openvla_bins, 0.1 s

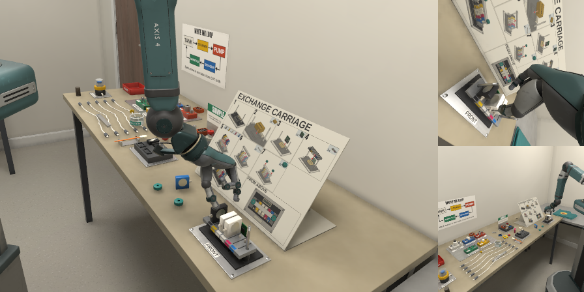R 16 125 769, 21 98 7, 81 -21 55, 28, tips 14 17 124, 15 76 125, 6 44 71. Base. Camera 541, 7 -90 -42

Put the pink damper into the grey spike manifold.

120 117 142 130 121 118 74 128 128 128 128 128 128 128 128 128 128 128 128
